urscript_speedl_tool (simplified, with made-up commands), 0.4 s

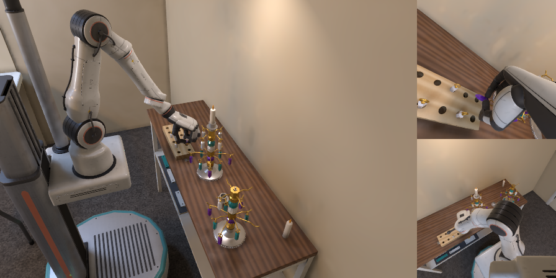R -77 872 1104, 4 99 -16, 99 -2 15, 0, tips 25 52 154, 26 81 156, 9 64 91, -15 59 82, -31 58 74. Base. Camera 945, 2 60 80, 100 -3 0

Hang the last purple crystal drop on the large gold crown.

speedl(in_tool([0.108, -0.037, -0.072, -0.19, -0.72, -0.40]), a=5)
rq_move(255)
set_thumb([0.000, 0.000, 0.000])
set_index([0.000, 0.000, 0.000])
set_middle([0.000, 0.000, 0.000])
set_ring([0.000, 0.000, 0.000])
set_little([0.000, 0.000, 0.000])
set_base([0.000, 0.000, 0.000])
